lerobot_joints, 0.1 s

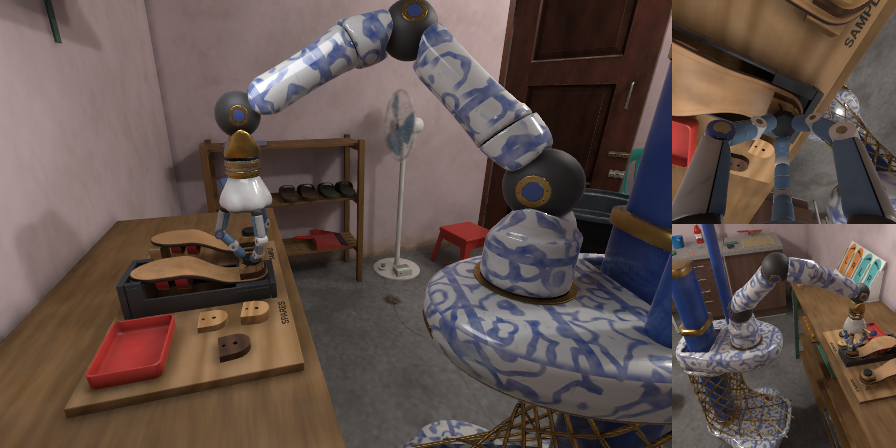R joints 40 41 49 94 -35 60 -171, 549 -55 94, 1 0 -100, -98 -18 -1, 22, tips 0 -18 144, 15 11 145, -18 8 145. Torso joints 478. Base. Camera 365 540 375, 3 -94 -35, -100 -3 -1
{"j1.pos": 40.1, "j2.pos": 41.1, "j3.pos": 48.7, "j4.pos": 94.2, "j5.pos": -34.6, "j6.pos": 60.5, "j7.pos": -171.4, "grip.pos": 15, "thumb_x.pos": 0.0, "thumb_y.pos": -18.2, "thumb_z.pos": 144.0, "index_x.pos": 14.7, "index_y.pos": 10.7, "index_z.pos": 144.6, "middle_x.pos": -18.5, "middle_y.pos": 7.6, "middle_z.pos": 144.8, "t1.pos": 478.5, "forward.pos": 0.0, "left.pos": 0.0, "turn_left.pos": 0.0}

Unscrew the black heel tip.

{"j1.pos": 41.2, "j2.pos": 41.6, "j3.pos": 50.4, "j4.pos": 94.5, "j5.pos": -35.9, "j6.pos": 61.0, "j7.pos": -169.0, "grip.pos": 15, "thumb_x.pos": 0.0, "thumb_y.pos": -22.7, "thumb_z.pos": 145.5, "index_x.pos": 17.2, "index_y.pos": 10.2, "index_z.pos": 144.6, "middle_x.pos": -17.5, "middle_y.pos": 10.1, "middle_z.pos": 144.8, "t1.pos": 478.0, "forward.pos": 0.0, "left.pos": 0.0, "turn_left.pos": 0.0}
